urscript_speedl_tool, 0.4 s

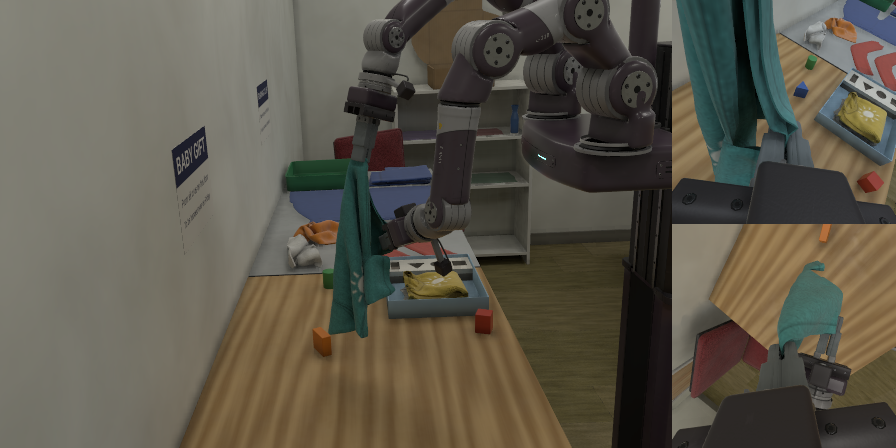R 34 257 1282, -25 96 -16, 64 29 71, 4. L 82 435 1293, -41 48 78, 87 -4 48, 7. Base. Camera 734, -2 29 96, 100 5 0

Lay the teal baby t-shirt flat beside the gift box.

speedl(in_tool([-0.040, -0.031, 0.020, 0.07, -0.01, 0.39]), a=5) # right
rq_move(239) # right
speedl(in_tool([-0.021, 0.025, -0.074, 0.26, -0.22, -0.23]), a=5) # left
rq_move(239) # left
set_base([0.000, 0.000, 0.000])
